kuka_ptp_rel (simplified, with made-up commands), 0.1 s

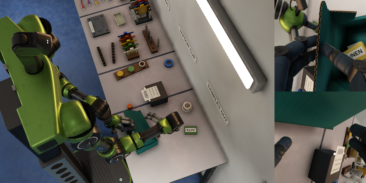R joints 1 7 86 10 -99 -115, 443 -110 980, -36 70 -62, -24 57 78, 87, tips 0 -53 145, 12 51 147, -12 52 147. L joints -63 -18 122 0 -81 43, 317 -113 1069, 72 -46 -52, -59 0 -81, 0, tips 0 7 144, 12 -8 146, -12 -6 146. Torso joints 825. Base. Camera 113 -737 2707, 18 43 -88, 89 -46 -5

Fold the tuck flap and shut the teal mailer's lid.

R: GRIP(87.9)
